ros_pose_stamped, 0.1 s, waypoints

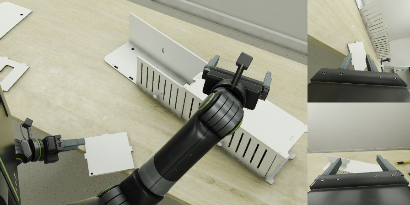R 648 90 485, 62 72 -29, 76 -65 0, 110. L 273 288 50, 91 17 -38, 42 -36 83, 44. Camera 242 -442 1096, 23 61 -76, 95 -30 5
right_pose: {position: {x: 0.6484, y: 0.0896, z: 0.4848}, orientation: {x: -0.731, y: -0.335, z: -0.540, w: 0.248}}
right_gripper: {position: 0.1100}
left_pose: {position: {x: 0.2727, y: 0.2885, z: 0.0500}, orientation: {x: 0.660, y: 0.505, z: 0.496, w: 0.252}}
left_gripper: {position: 0.0439}

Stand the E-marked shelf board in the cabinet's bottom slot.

right_pose: {position: {x: 0.6480, y: 0.0897, z: 0.4849}, orientation: {x: -0.731, y: -0.335, z: -0.541, w: 0.248}}
left_pose: {position: {x: 0.2566, y: 0.2599, z: 0.0249}, orientation: {x: 0.547, y: 0.526, z: 0.532, w: 0.376}}
